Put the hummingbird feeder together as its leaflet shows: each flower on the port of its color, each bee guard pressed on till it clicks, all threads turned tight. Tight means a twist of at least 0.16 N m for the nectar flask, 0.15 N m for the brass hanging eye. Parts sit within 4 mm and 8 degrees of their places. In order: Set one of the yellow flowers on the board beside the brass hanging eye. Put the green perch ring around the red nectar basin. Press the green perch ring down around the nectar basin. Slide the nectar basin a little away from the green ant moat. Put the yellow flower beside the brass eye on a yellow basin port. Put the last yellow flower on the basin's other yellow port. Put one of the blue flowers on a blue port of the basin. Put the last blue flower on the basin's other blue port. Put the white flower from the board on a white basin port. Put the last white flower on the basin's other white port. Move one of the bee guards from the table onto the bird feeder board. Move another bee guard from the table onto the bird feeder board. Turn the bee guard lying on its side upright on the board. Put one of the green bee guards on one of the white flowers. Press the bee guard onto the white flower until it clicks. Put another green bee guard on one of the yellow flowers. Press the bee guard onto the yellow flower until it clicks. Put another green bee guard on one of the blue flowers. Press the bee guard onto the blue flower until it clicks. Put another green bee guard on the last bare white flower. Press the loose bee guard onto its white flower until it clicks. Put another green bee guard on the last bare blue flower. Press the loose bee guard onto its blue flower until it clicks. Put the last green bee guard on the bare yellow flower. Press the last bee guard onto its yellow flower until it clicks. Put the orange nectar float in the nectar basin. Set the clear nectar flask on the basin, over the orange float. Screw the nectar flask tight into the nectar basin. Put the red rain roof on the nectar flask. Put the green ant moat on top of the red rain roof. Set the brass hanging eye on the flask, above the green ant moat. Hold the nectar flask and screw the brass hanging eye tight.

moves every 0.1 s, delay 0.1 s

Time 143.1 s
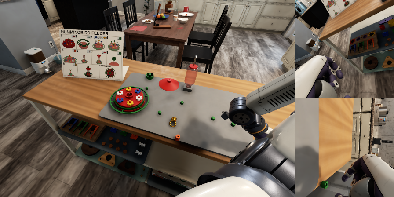C543 R607620297515571431598500521016t515525624i516568626m506543574r490541566l479540559e605511303 L372617268499600509513509401023t517480606i516427608m506456574r490460566l479461559e375553159 E467544

R501506499
R502516498
R503524496
R503525495
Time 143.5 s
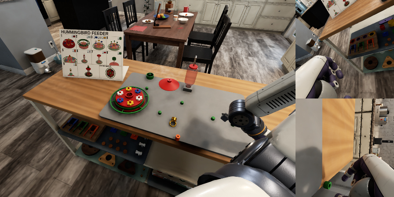C543 R607625296515571431598500521016t515525624i516568626m506543574r490541566l479540559e606516306 L372617268499600509513509401023t517480606i516427608m506456574r490460566l479461559e375553159 E467544

R503522493
R502518493
R501512495
hold
